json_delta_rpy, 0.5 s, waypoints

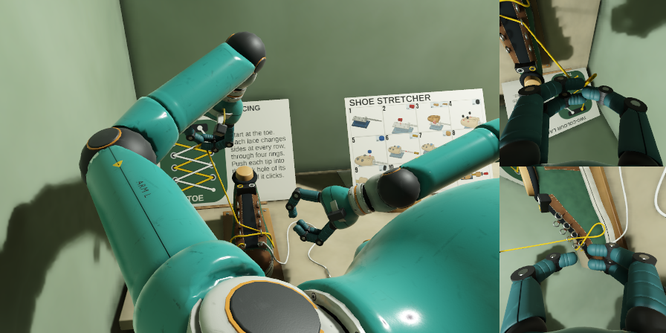R 471 -95 128, 69 52 -50, -42 -28 -86, 13, tips 0 -16 130, 12 14 131, -12 14 131. L 609 41 295, 52 21 -83, 32 85 41, 0, tips 0 8 129, 12 -6 130, -12 -2 130. Base. Camera -125 320 613, 79 -42 -44, -49 -87 -5

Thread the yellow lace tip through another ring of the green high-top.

{"right": {"position": {"x": -0.2, "y": 0.4, "z": 0.2}, "thumb": {"thumb_x": 0.0, "thumb_y": -0.3, "thumb_z": 1.0}, "index": {"index_x": 0.0, "index_y": -0.2, "index_z": 0.5}, "middle": {"middle_x": 0.0, "middle_y": 0.1, "middle_z": 0.2}}, "left": {"position": {"x": 14.4, "y": -35.0, "z": 127.3}, "rotation": {"roll": -11.9, "pitch": -17.2, "yaw": 14.8}, "thumb": {"thumb_x": 0.0, "thumb_y": -3.1, "thumb_z": -1.5}, "index": {"index_x": 0.0, "index_y": 2.8, "index_z": -1.2}, "middle": {"middle_x": 0.0, "middle_y": 1.4, "middle_z": -1.3}}, "base": {"forward": -0.1, "left": 0.3, "turn_left": 0.0}}
